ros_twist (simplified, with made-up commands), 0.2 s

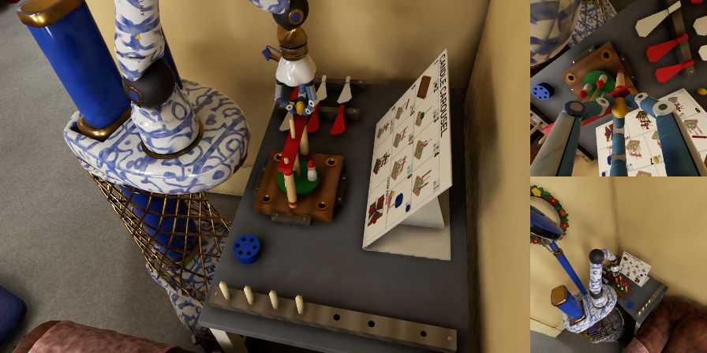R 317 192 992, 0 -2 -100, 69 73 -2, 18, tips 0 -14 146, 15 10 146, -15 9 146. Base. Camera 758 -490 1694, -43 49 -75, 84 52 -14

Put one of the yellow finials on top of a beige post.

twist: {linear: {x: 0.000, y: 0.002, z: -0.024}, angular: {x: 0.00, y: 0.00, z: 0.00}}
gripper: {position: 0.003}
thumb: {thumb_x: 0.000, thumb_y: 0.000, thumb_z: 0.000}
index: {index_x: 0.000, index_y: 0.000, index_z: 0.000}
middle: {middle_x: 0.000, middle_y: 0.000, middle_z: 0.000}
cmd_vel: {linear: {x: 0.000, y: 0.000}, angular: {z: 0.00}}
